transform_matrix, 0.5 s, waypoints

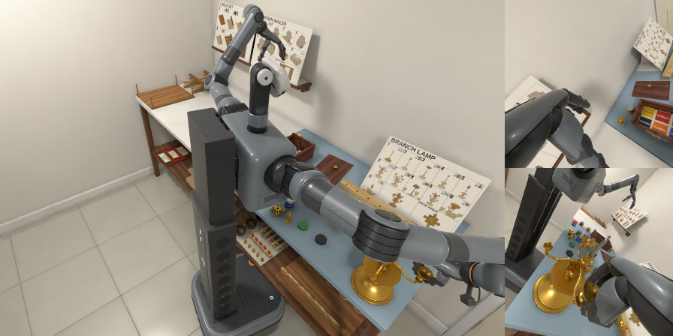R 368 -532 196, 4 13 -99, 2 99 13, 11, tips 16 33 121, 25 63 124, 6 58 122, -14 43 56. L 400 549 496, 0 0 -100, -98 20 0, 96, tips 17 13 122, 29 -106 123, 6 -107 125, -18 -107 121. Base. Camera -330 -707 966, 36 68 -63, 90 -43 5
right matrix: -0.999 0.018 0.043 0.368 0.023 0.992 0.126 -0.532 -0.040 0.127 -0.991 0.196; gripper: 0.011; thumb: 0.016 0.033 0.121; index: 0.025 0.063 0.124; middle: 0.006 0.058 0.122; ring: -0.014 0.043 0.056
left matrix: -0.198 -0.980 0.005 0.400 -0.980 0.198 -0.002 0.549 0.001 -0.005 -1.000 0.496; gripper: 0.096; thumb: 0.017 0.013 0.122; index: 0.029 -0.106 0.123; middle: 0.006 -0.107 0.125; ring: -0.018 -0.107 0.121
base: 0.000 0.000 0.000

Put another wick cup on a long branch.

right matrix: -0.999 0.018 0.042 0.367 0.023 0.992 0.126 -0.532 -0.039 0.127 -0.991 0.191; gripper: 0.000; thumb: 0.019 0.054 0.114; index: 0.024 0.046 0.119; middle: 0.006 0.051 0.118; ring: -0.013 0.043 0.056
left matrix: -0.198 -0.980 0.003 0.399 -0.980 0.198 -0.002 0.549 0.001 -0.003 -1.000 0.496
